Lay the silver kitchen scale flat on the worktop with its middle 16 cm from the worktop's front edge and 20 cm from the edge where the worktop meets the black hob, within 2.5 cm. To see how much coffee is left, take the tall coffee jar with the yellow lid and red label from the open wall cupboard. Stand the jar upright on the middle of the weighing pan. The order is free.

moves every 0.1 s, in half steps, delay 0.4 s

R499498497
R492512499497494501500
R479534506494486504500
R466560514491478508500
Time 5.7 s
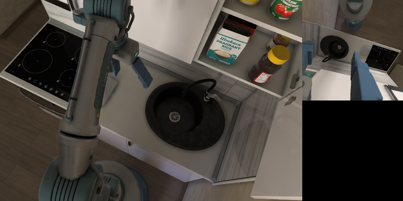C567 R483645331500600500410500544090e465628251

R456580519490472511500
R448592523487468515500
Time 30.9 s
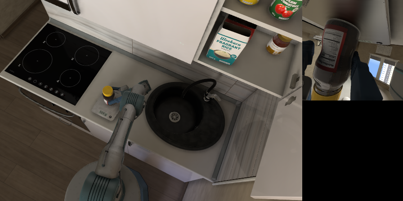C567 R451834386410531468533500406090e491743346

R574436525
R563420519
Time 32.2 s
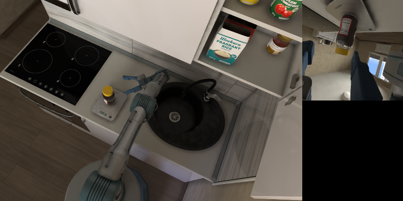C567 R478812395410531468533500406090e503740342

hold
hold
hold
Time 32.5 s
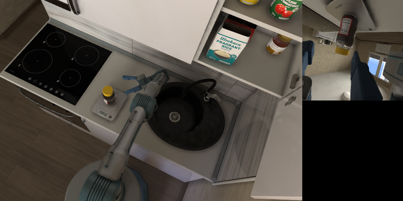C567 R477812395410531468533500406090e503740342

hold
hold
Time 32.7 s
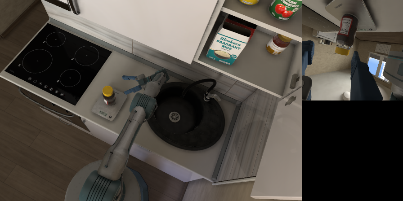C567 R477812395410531468533500406090e503740342

hold
hold
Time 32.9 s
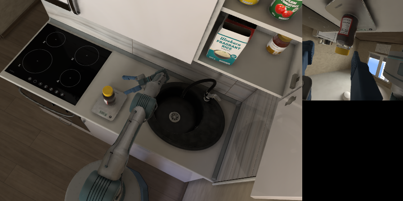C567 R477812395410531468533500406090e503740342

hold
hold
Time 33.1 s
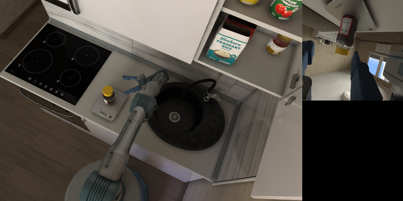C567 R477812395410531468533500406090e503740342

hold
hold
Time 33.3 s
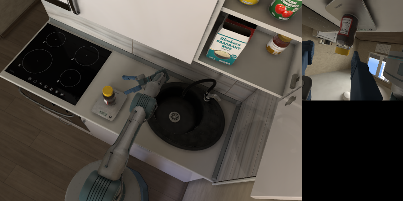C567 R477812395410531468533500406090e503740342

done
